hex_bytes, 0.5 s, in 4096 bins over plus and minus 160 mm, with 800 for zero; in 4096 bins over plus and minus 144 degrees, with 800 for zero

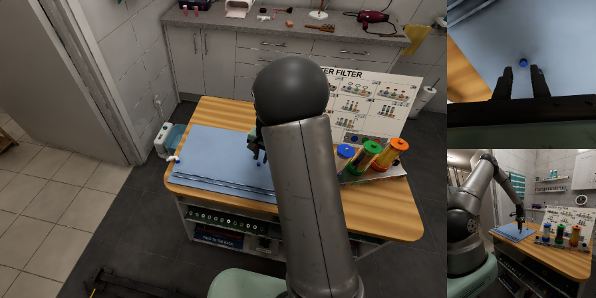R 141 653 503, 0 100 0, -84 0 54, 27. Base. Camera 713, 0 77 64, 100 0 0

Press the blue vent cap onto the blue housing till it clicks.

7EA82595B800800800BA1800800800
